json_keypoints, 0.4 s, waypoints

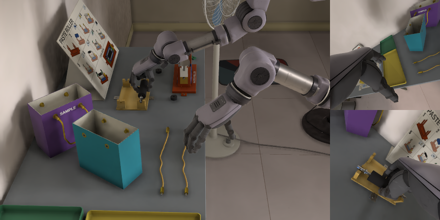R 486 -340 47, 0 -1 -100, 97 -26 0, 25, tips 14 27 124, 22 67 126, 5 67 125, -11 40 58, -27 38 54. L 400 321 287, 0 0 -100, -100 0 0, 96, tips 15 12 123, 26 -105 124, 5 -106 125, -16 -106 122, -40 -102 103. Base. Camera 672 1234 1041, -14 -81 -57, -98 19 -3
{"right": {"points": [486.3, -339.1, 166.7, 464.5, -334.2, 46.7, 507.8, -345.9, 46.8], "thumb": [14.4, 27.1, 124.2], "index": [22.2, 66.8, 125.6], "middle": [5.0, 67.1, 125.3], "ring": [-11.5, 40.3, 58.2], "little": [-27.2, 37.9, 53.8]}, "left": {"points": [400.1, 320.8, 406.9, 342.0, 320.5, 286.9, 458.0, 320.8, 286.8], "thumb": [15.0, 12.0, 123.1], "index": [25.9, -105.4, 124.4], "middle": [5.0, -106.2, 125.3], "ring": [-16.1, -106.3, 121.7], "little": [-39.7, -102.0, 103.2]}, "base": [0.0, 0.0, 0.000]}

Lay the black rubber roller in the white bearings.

{"right": {"points": [486.1, -339.5, 238.3, 471.3, -336.5, 118.3, 500.5, -344.4, 118.4], "thumb": [16.6, 47.7, 117.4], "index": [21.3, 55.5, 122.4], "middle": [5.0, 56.9, 121.4], "ring": [-11.4, 41.0, 56.9], "little": [-27.3, 39.4, 51.2]}, "left": {"points": [400.1, 320.6, 406.8, 342.0, 320.3, 286.9, 458.0, 320.6, 286.8]}}
